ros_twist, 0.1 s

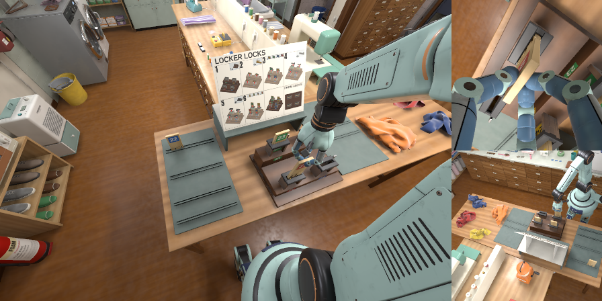R 298 -101 229, -12 -2 -99, 96 25 -12, 5, tips 0 -18 150, 6 3 145, -7 3 145. Base. Camera 43 200 715, 55 -8 -83, -14 -99 0

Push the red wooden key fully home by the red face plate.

twist: {linear: {x: 0.005, y: 0.001, z: -0.054}, angular: {x: 0.00, y: 0.00, z: 0.00}}
gripper: {position: 0.000}
thumb: {thumb_x: 0.000, thumb_y: 0.000, thumb_z: 0.000}
index: {index_x: 0.000, index_y: 0.000, index_z: 0.000}
middle: {middle_x: 0.000, middle_y: 0.000, middle_z: 0.000}
cmd_vel: {linear: {x: 0.000, y: 0.000}, angular: {z: 0.00}}
